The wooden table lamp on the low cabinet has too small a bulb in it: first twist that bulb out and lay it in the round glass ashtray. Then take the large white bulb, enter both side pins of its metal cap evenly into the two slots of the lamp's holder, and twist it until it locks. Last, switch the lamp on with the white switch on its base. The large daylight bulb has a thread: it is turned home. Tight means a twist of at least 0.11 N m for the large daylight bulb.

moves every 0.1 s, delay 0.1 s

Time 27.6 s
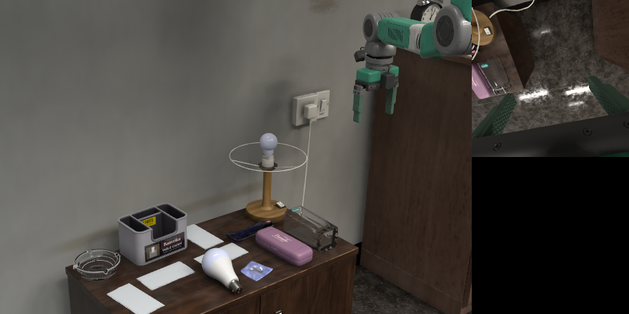C522 R594644671500600500580500560110e618569589

hold
R500502500
R500508500e500508500
R500516500e500517500
R500523500e500523500
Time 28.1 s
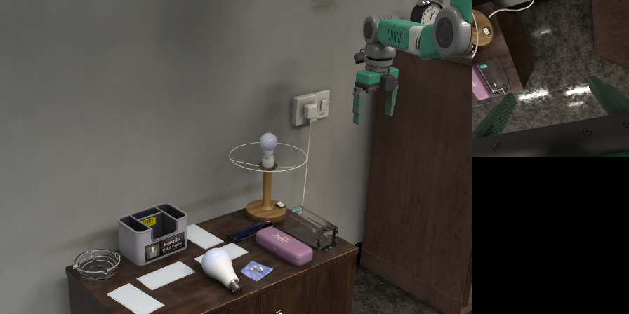C522 R594646671500600500580500560110e618570589

R500527500e500523501
R500527500e500522501
R500524500e500522500
R500522500e500522500
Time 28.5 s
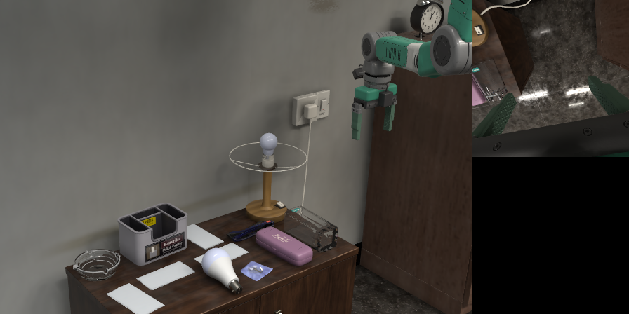C522 R594657671500600500580500560110e618579589

R500520500e500522499
R500521500e500522500
R500522500e500522500
R500521500e500522500
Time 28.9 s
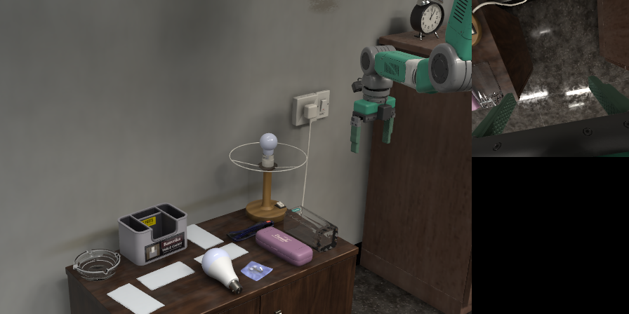C522 R594667671500600500580500560110e618591589

R500516500e500522499
R500508500e500515499
hold
hold
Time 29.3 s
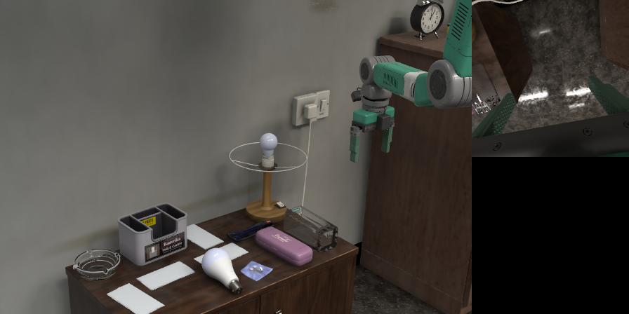C522 R594671671500600500580500560110e618597589

hold
hold
R491498499502498502497
R480495499505495504492
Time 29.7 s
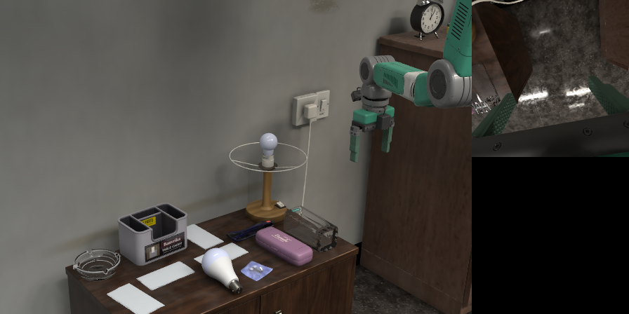C522 R594671671500600500580500560109e618596589

R468492497508492507500
R461489497511490509494
R456487496511489511500
R454487496511489512495
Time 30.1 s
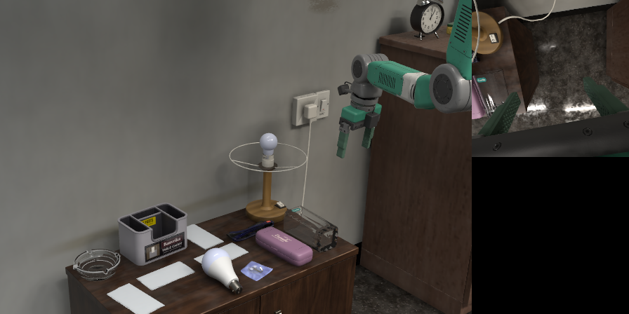C522 R578666669487598513571500571096e619597583

R452486496511488512500
R452486495510488513494
R452485495510488514500
R452485496510488514495
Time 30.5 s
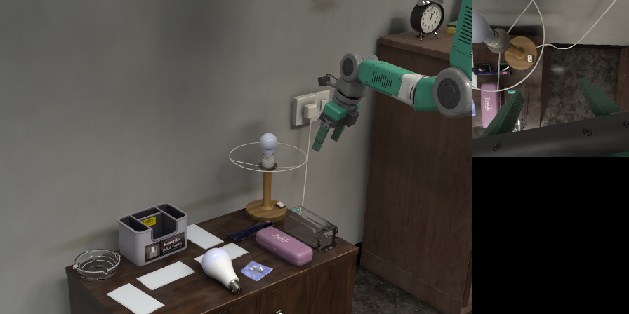C522 R558660668467591523558500582085e619598579

R453486494509489514500
R455486494508489514497
R462488495506491512500
R470490497504492509500
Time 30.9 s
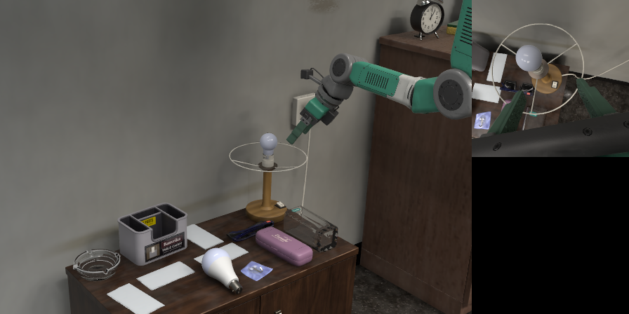C522 R542655666449582526546500589077e619598578

R478493498503494507500
R484495498503496506500
R491497498
R496499499500499501497
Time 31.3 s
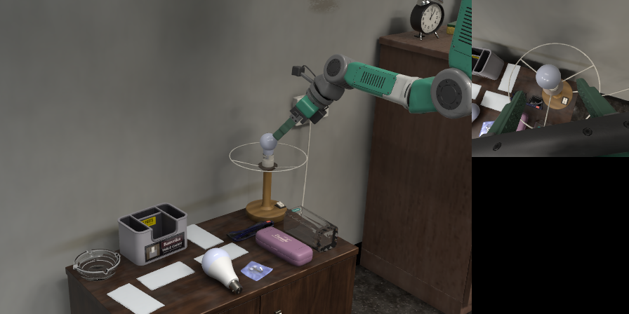C522 R534652665440576526539500592077e618598579

R499500500500500500497
hold
hold
hold
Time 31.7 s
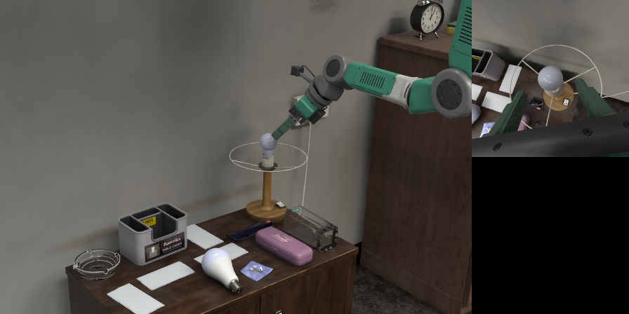C522 R533652664440576526539500592074e618598579

hold
R494507503500499500497
R488514505500499500494
R484518508
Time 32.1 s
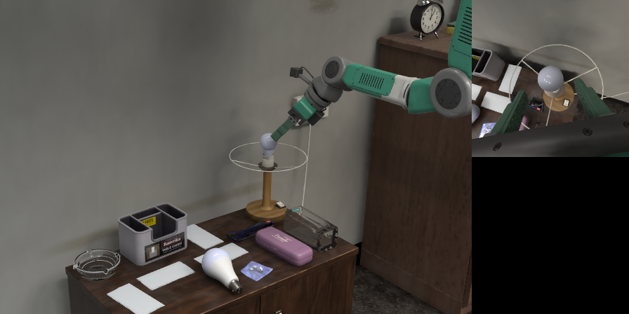C522 R531655666440576525538500592068e617597582

R485519506500500500497
R487518506
R488514506
R493508504
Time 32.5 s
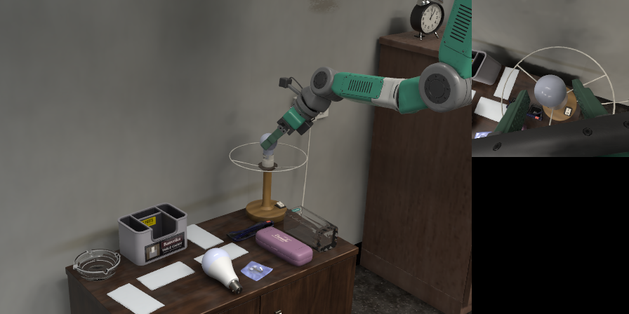C522 R525662668439575525538500592065e613596588

R497503501
hold
R500500499500500500460
R500500500500500500460
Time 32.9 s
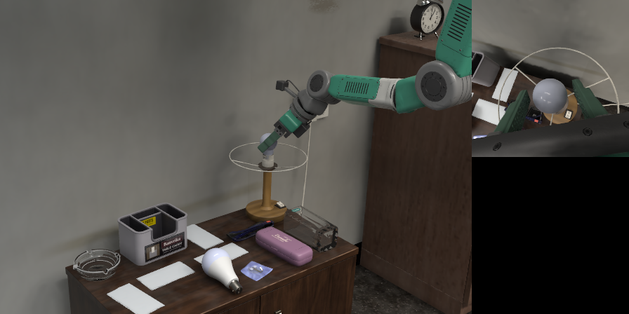C522 R524663668440576525538500592065e612596588

R500500500499500500460
R500500500499500500490
R500500500500500500490
R500500499500500500490
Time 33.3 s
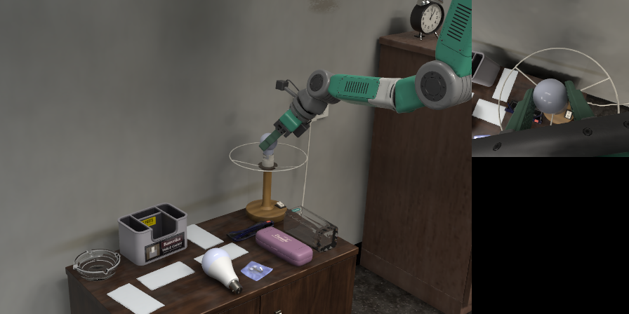C522 R524663669440576525538500592045e612596589

hold
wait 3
R501504499
R502506498
R502507497
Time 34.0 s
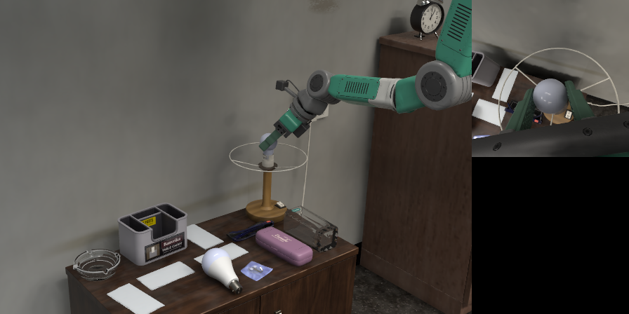C522 R524663668439575525538500592045e613596588

R502507497499499500500
R502507497499495500500
R502507497499490499500
R502507496499485499500
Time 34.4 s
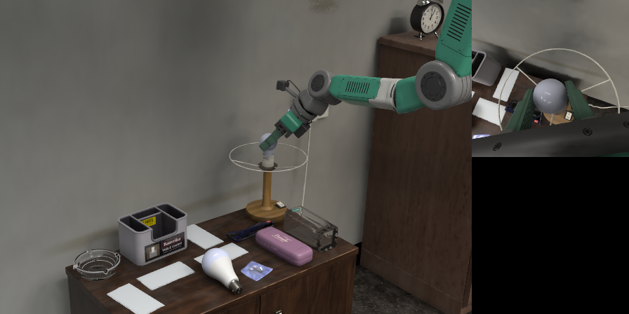C522 R524663668437575522532500595045e612596589

R502507496499482499500
R502507496499481499500
R502507496499480498500
R502507496500480498500
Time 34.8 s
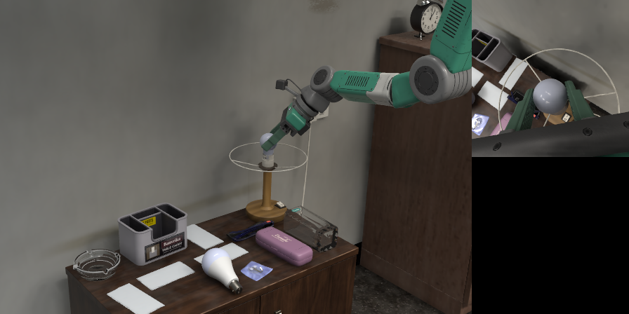C522 R524663668434575505507500600045e610594596

R502507496500480499500
R502507496500480499500
R502507496500480499500
R503507496500481498500
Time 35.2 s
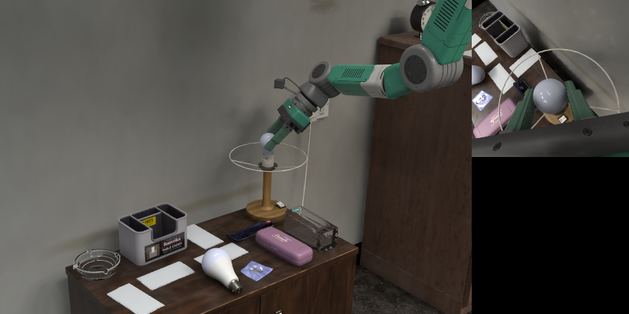C522 R524663667434574486479500598045e607590606

R503507496500482498500
R503507496500486498500
R503507497500490499500
hold
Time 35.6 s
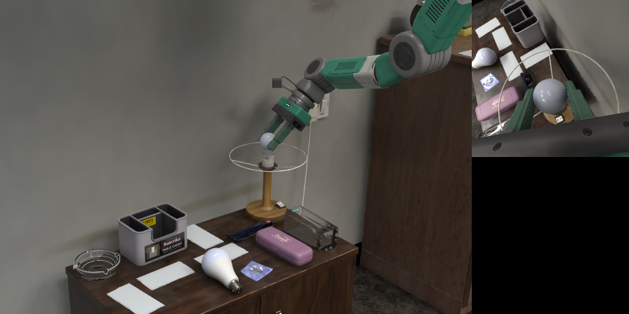C522 R524663667439574473460500592045e603585614

hold
R502507497
hold
hold
R501501498
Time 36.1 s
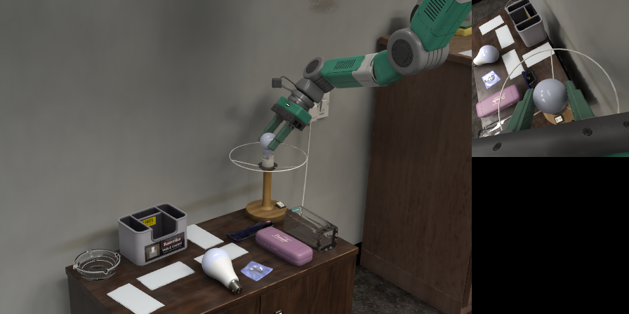C522 R524663667439574473459500591045e603585615

R501495500
R500487500
R500480501
R500479500
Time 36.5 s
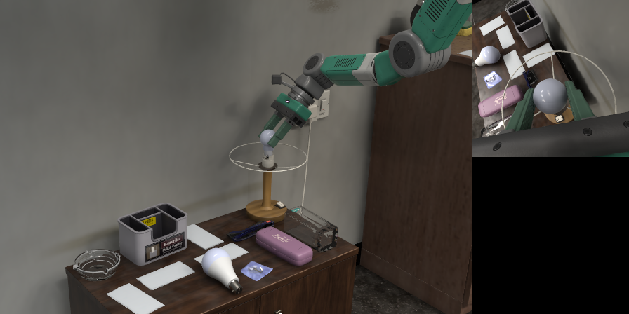C522 R524659666440575473459500591045e603586614

R500481500
R500488500
hold
hold
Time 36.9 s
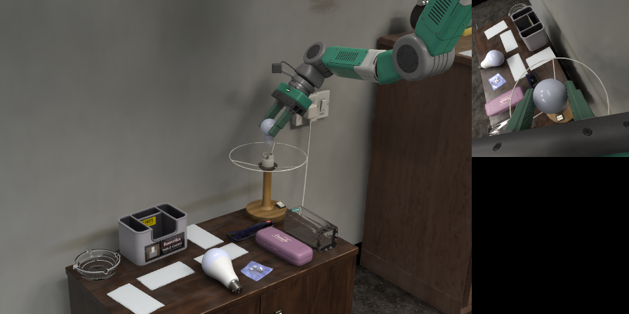C522 R525653667440575473459500591045e605587612

hold
hold
B500506500
B500515500
B500527500
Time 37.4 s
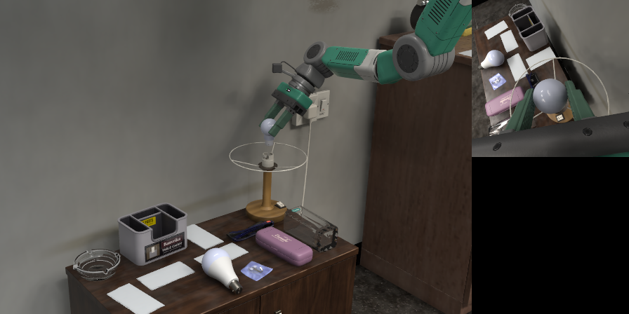C522 R525653667440575473459500591045e604587611

B500537500
B500547499
B500554499
B500561499
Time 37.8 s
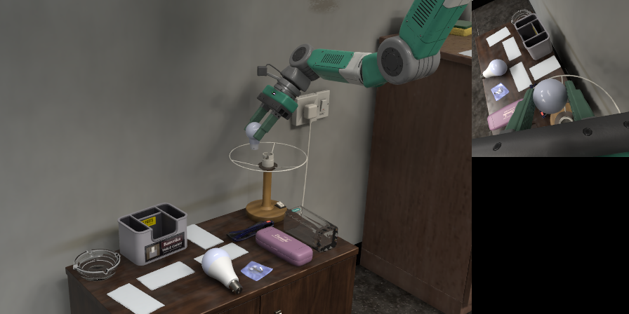C522 R511653656440575473459500591045e588587599

B500565500
B500568500
B500568500
B500566499
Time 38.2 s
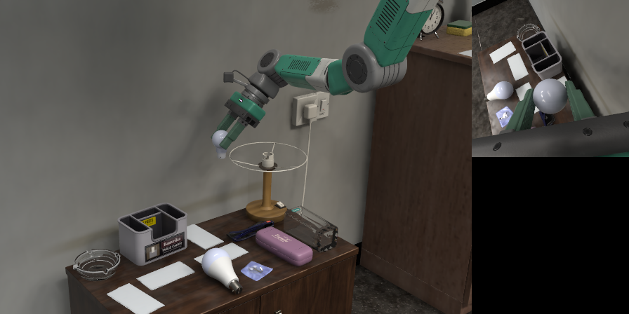C522 R488653639440575473459500591045e565587582

B499563499
B499558499
B500552500
B500543500
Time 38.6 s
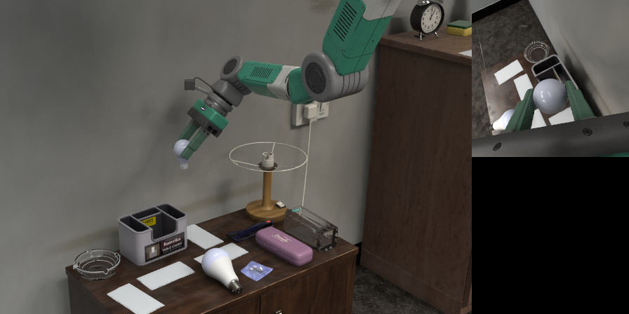C522 R467653623440575473459500591045e545587566

B500533500
B500524499
B500512500
hold
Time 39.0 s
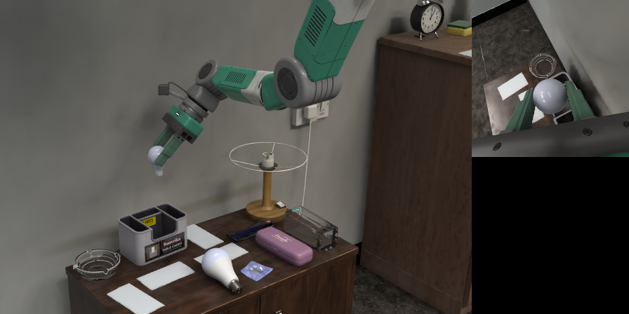C522 R456653615440575473460500591045e536587559

hold
hold
hold
hold
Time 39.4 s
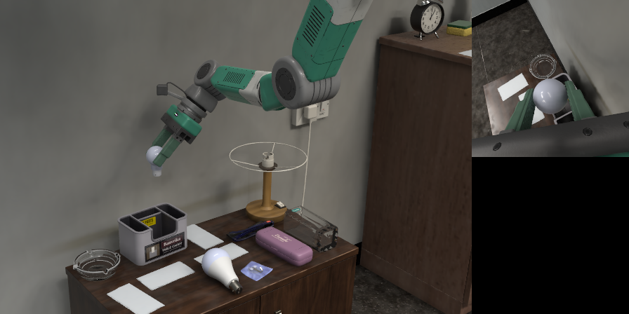C522 R457653615440575473459500591045e536587560

hold
R498501498501497498500
R497501495502494495500
R495501494503493494500
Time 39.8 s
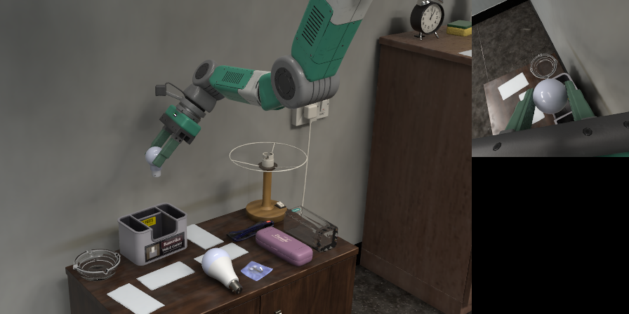C522 R456653614443577472456500590045e535587561

R496502494504492494500
R495503492505490492500
R494502491506488491500
R492502490507487490500
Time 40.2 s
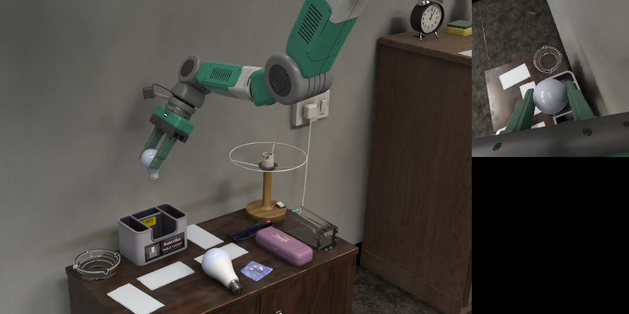C522 R454654611456585470444500583045e532585562

R492502489508486489500
R491502489509485489500
R491502490509485490500
R491502490509485491500
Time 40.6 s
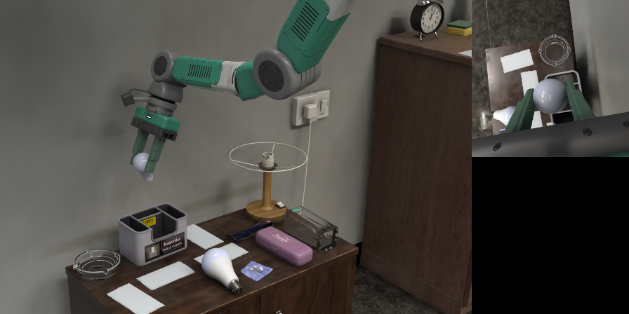C522 R450655607475593474428500569045e527582564

R492502490510485491500
R491502490511485492500
R490502491511485493500
R490502492512485493500
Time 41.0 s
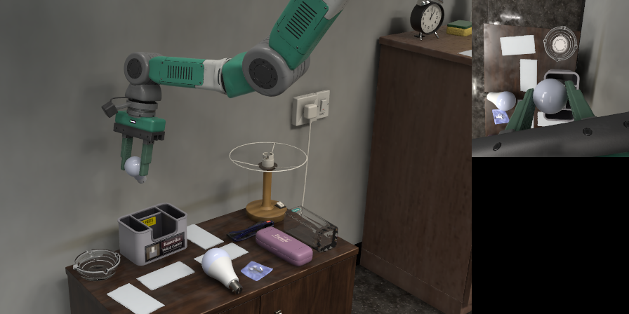C522 R447656603489598483416500555045e523581563

R490501492512485494500
R489500491513485494500
R489501491513485495500
R489501492513485496500
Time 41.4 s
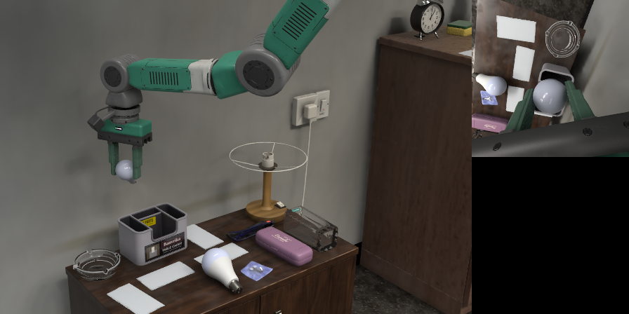C522 R443656600500600499407500536045e519580561

R490501492513485496500
R489501492513485497500
R487500492513485498500
R487500492514485499500
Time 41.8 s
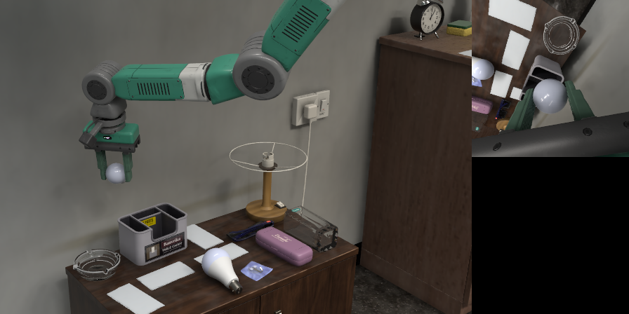C522 R438657596503598520401500512045e517581558

R488500492514485500500
R487500492514485501500
R487500492513486501500
R487499493512487501500
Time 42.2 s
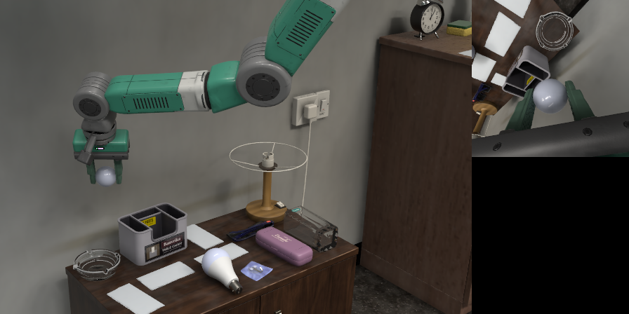C522 R433657593497593537400499493045e517583555

R490500493510489501500
R493500495508491501500
R494500496506494502500
R495499498504495502500
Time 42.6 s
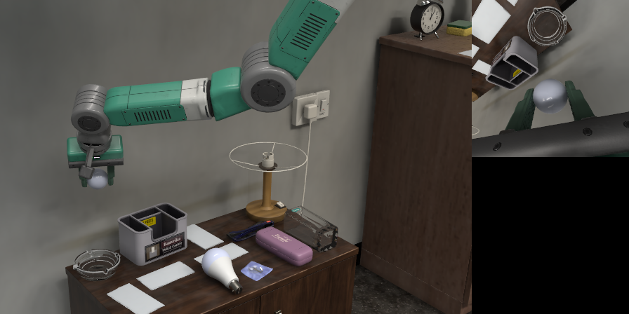C522 R429656591490587548402500479045e519584552

R495500498504495501500
R496500497504495501500
R496500497504496501500
R497500498503497501500
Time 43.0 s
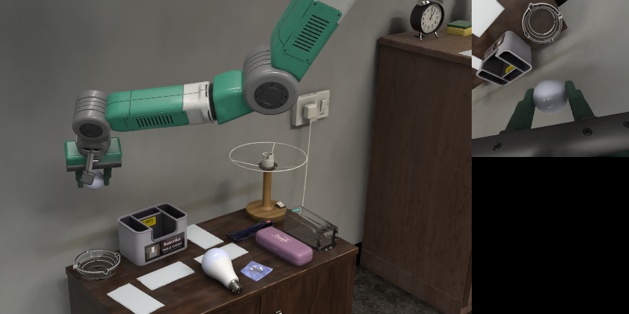C522 R427656590484584553404500472045e520586551

hold
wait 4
R501500501
hold
hold
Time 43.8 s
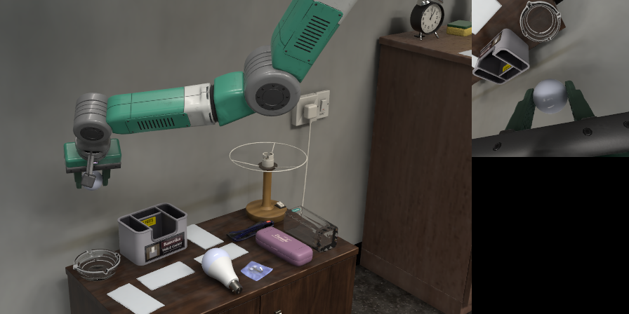C522 R427656590483583553405500470045e520586551

hold
hold
R500503500e499502501
R500509500e499508501
R500516500e499516501
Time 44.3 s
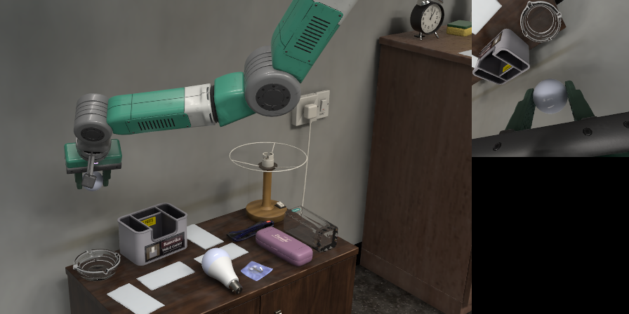C522 R427657590483583553405500470045e520586551

R500522500e499521500
R500527500e498522500
R500526500e498521500
R500522500e499521500
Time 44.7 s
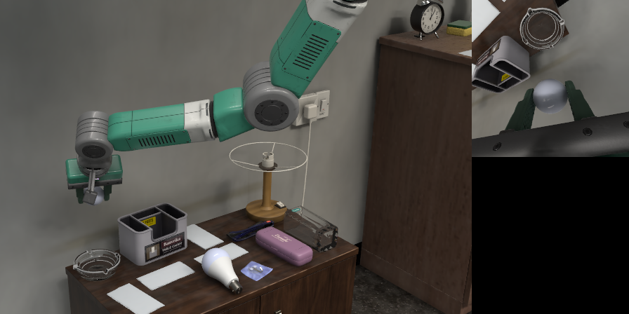C522 R427667590483583554404500470045e520593551

R500520500e500521500
R500521500e500521500
R500521500e500521500
R500521500e500521500
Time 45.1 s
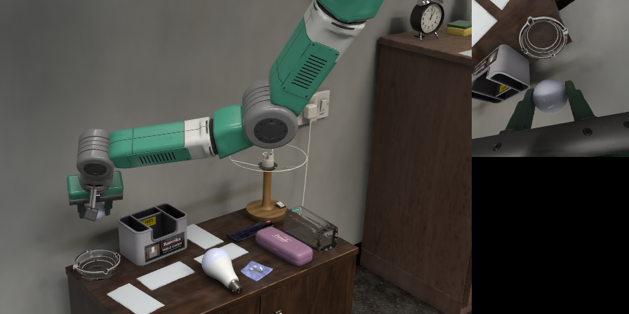C522 R427677590483583553405500470045e520604551

R500521500e500521500
R500521500e500521500
R500520500e500521500
R500520500e500522500
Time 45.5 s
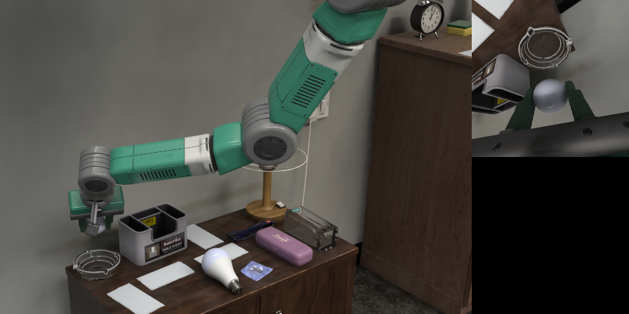C522 R427685590483583553405500470045e520612551

R500520500e500522500
R500521500e500522500
R500519500e501522500
R500513500e502520500
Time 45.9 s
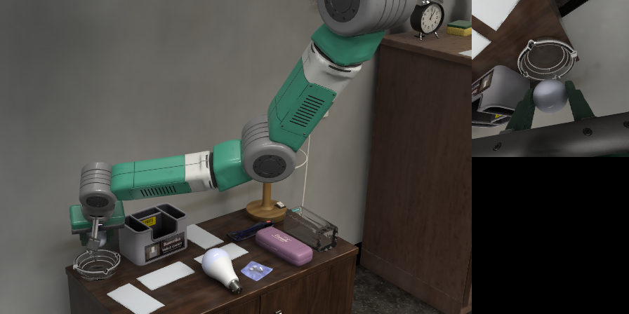C522 R427694590483583553405500470045e520621551

Re501512500
hold
hold
hold
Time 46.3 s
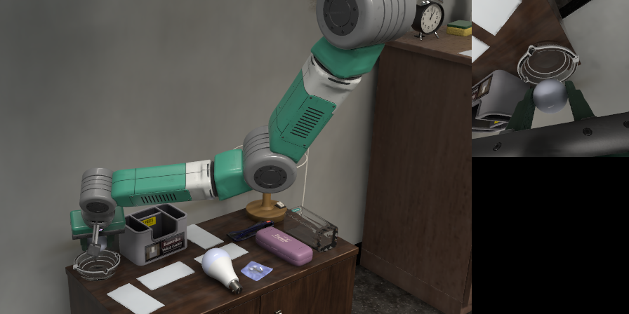C522 R427695590483583553404500470045e520624551

hold
R500513501
R500526502
R500530501
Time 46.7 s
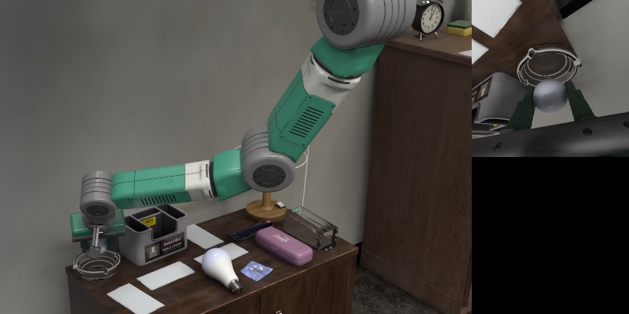C522 R427700590483583554404500471045e518624551

R500526500500500500500
R500520500
R500513500
R500506500
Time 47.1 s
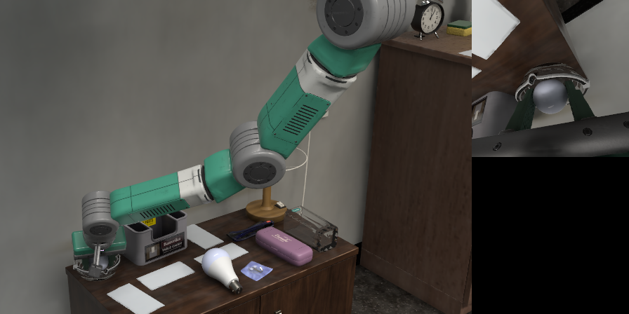C522 R427708590484583554404500471045e514622550

hold
hold
R500502499500500500510
R500502499500500500507
hold
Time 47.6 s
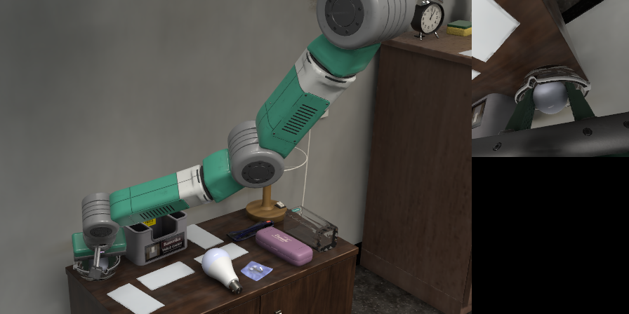C522 R427709590484583554404500471053e513621550

hold
hold
hold
R501486500
R502471500499501500503
